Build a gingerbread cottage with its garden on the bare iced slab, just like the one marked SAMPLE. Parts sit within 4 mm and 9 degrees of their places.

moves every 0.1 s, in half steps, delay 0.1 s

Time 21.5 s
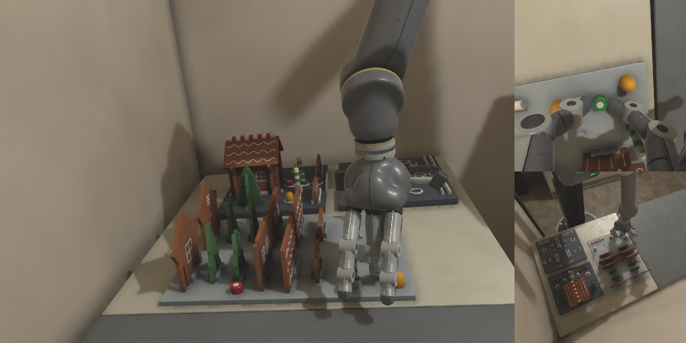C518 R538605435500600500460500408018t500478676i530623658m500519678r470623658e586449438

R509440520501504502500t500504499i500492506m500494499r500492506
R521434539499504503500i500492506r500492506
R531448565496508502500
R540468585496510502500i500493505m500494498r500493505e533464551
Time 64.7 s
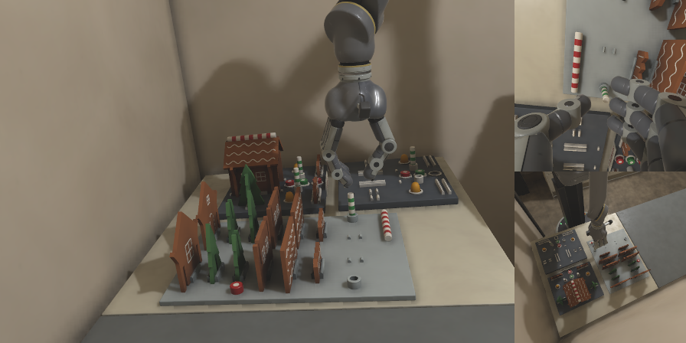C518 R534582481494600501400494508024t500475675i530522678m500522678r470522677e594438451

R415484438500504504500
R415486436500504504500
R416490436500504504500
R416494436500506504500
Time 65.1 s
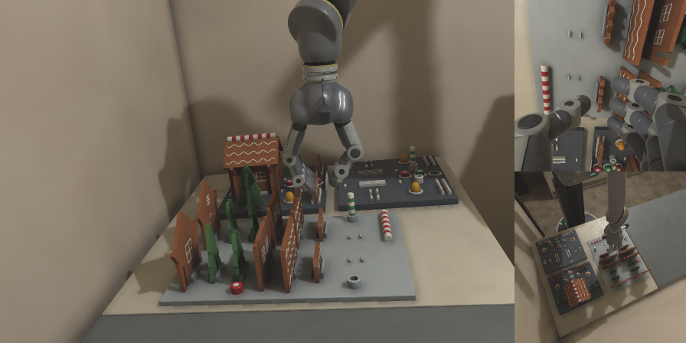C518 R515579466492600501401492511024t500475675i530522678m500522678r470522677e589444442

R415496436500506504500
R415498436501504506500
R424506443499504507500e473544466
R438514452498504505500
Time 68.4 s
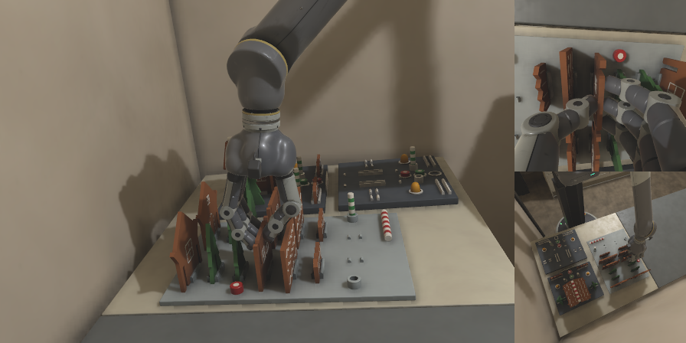C518 R490591446487599503402487517002t500486676i530512678m500511678r470512678e577463431

R500474500
R500458500
R503444501
R510428511499506498500
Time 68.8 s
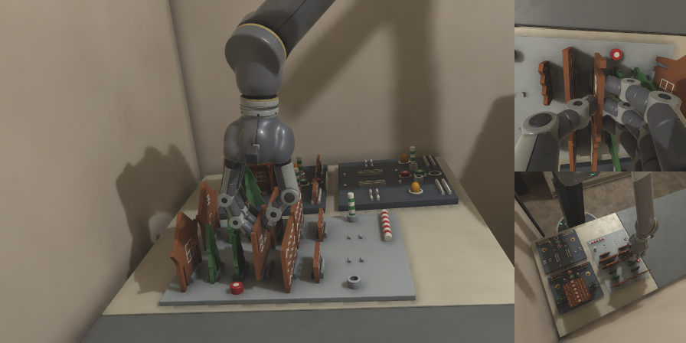C518 R490584446487599503402486517002t500486676i530512678m500511678r470512678e579460432

R517414527499512498500
R531426552499520498500
R548454573498530496500
R554478585497536495500
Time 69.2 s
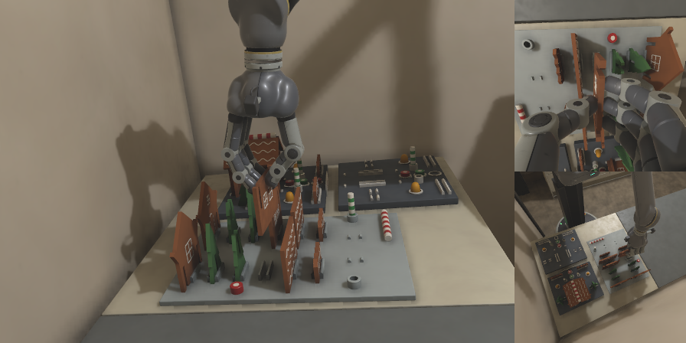C518 R495568454488599503405487528002t500486676i530512678m500511678r470512678e586450434

R554488587497538495500
R556492586500538496500e515482513
R558492585500536496500e511486510
R558494585500536496500
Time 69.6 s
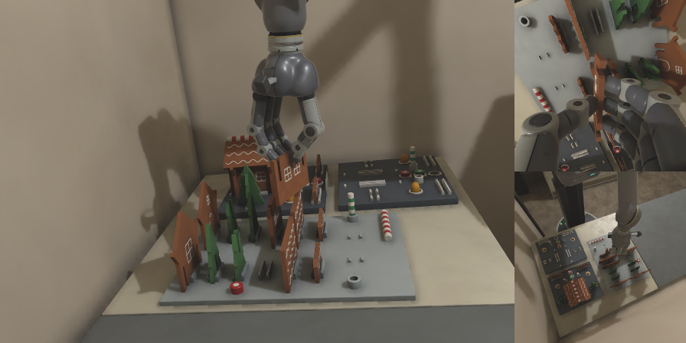C518 R508565474492600505417490555002t500486676i530512678m500511678r470512678e590444438

R556498586500538496500
R556500586501536497500
R556500586501536497500
R556504586503536496500
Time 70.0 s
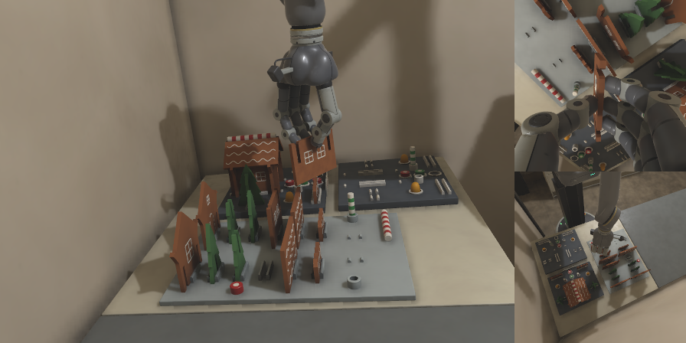C518 R520564493495600506435492576002t500486676i530512678m500511678r470512678e592441443

R556508586503536496500
R556510586503538496500
R555512584503538496500
R555518584504536498500
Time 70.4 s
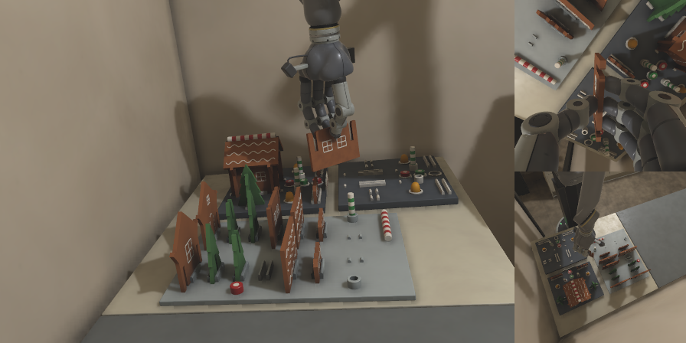C518 R534567515501600509463492593002t500486676i530512678m500511678r470512678e590442450

R556522586504536498500
R556524586504536498500
R554526587504536498500e473528533
R556528586504536498500
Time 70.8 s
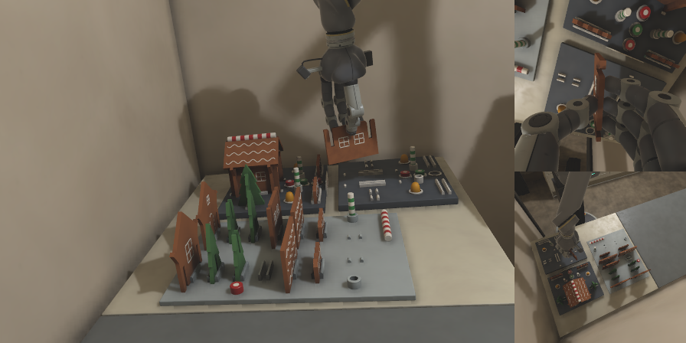C518 R546572535505599510490490599002t500486676i530512678m500511678r470512678e585447458

R555528584506536499500
R548532573506530499500
R533542551504522500500
R517542527503512501500
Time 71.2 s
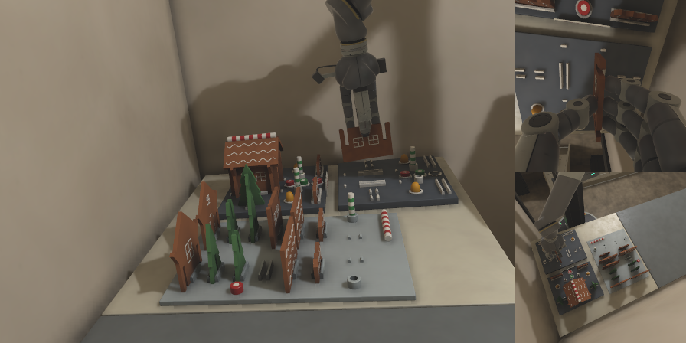C518 R556579549508599512511487599002t500486676i530512678m500511678r470512678e581452465

R506534508
R502520499
hold
hold
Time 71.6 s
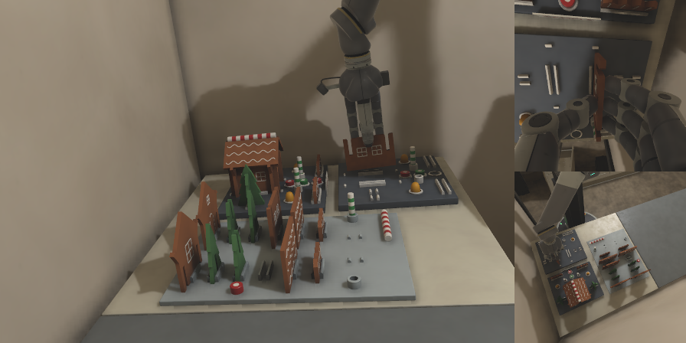C518 R557585551508599512515487598002t500486676i530512678m500511678r470512678e578457469

hold
hold
R500500500
R498502501499500498500
R498504501
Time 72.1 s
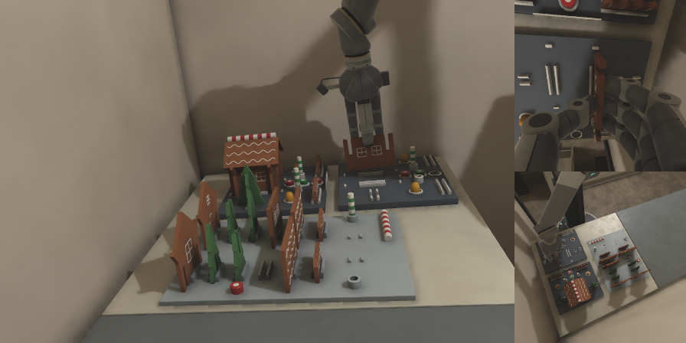C518 R557585551508599512515487598002t500486676i530512678m500511678r470512678e578457469

R498506501
R499508498498500501500
R500508500
R498506501
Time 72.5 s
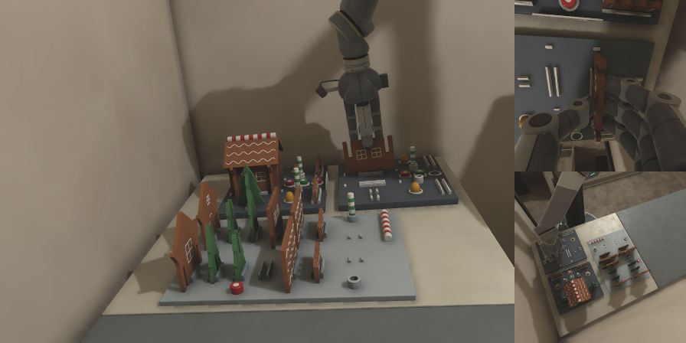C518 R557587551508599511514488598002t500486676i530512678m500511678r470512678e577458470

R498504501
R500506500501502502500
R504508500503502505500
R508506498502500508500
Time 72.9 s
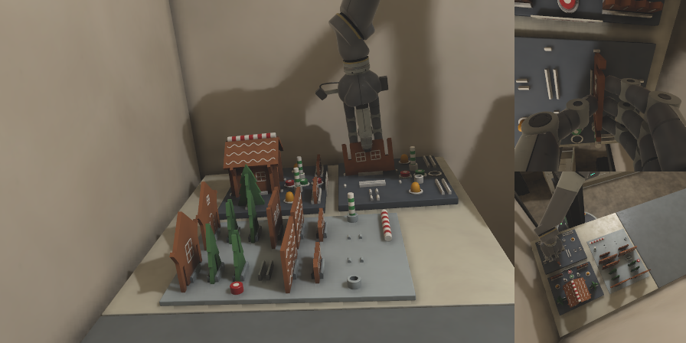C518 R556588552507599512515487598002t500486676i530512678m500511678r470512678e577459470

R508504498502498508500
R504504498
hold
hold
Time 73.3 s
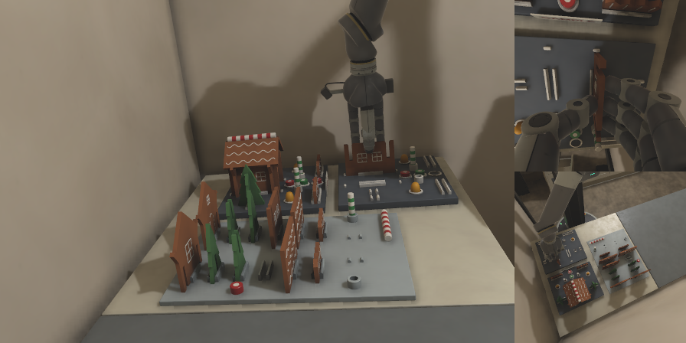C518 R558589551503599513515487598002t500486676i530512678m500511678r470512678e579456471

hold
Rt500509496
R500502500t500504498i500498499m500497499r500498499
Rt500499500i500501500m500501500r500501500
Rt500498500i500502500m500502500r500502500
Rt500497500i500503500m500503500r500503500
Rt500496500i500504500m500504500r500504500
Rt500490500i500509500m500510500r500509500
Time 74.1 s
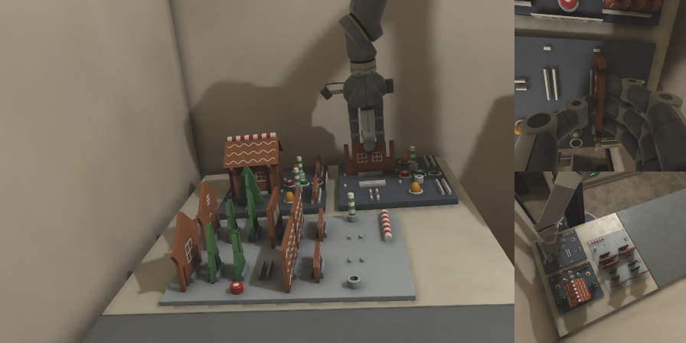C518 R558589551503599513515487598007t500483676i530514678m500514678r470514678e579456471

Rt500490500i500510500m500511500r500510500
hold
Ri500505500
hold
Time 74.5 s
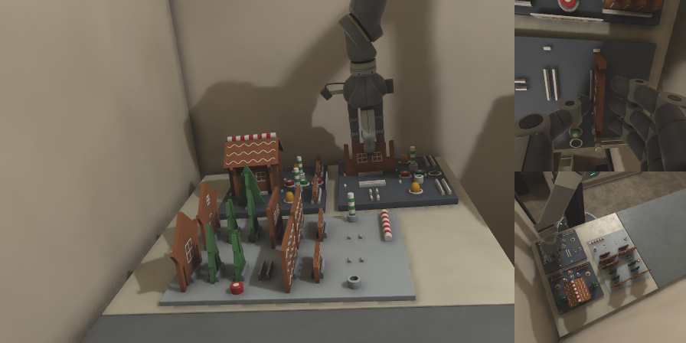C518 R558589551503599513515487598027t500474676i530523678m500524678r470524678e579456471

Rr500501500
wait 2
R500498500
R500490500
R500476500
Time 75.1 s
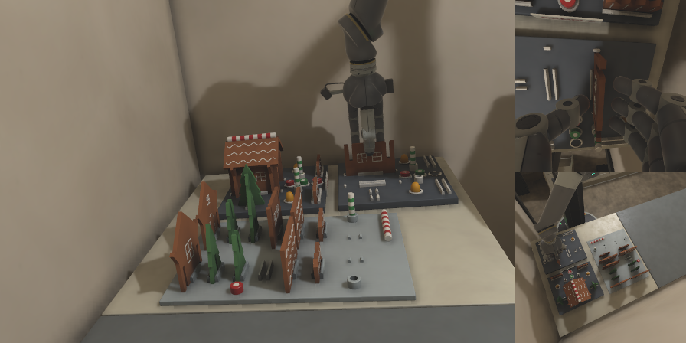C518 R558589551503599513515487598029t500473676i530525678m500525678r470525678e579456471

R493460490498496501500
R483448473497488499500
R469456453498478496500
R455476437497470495500
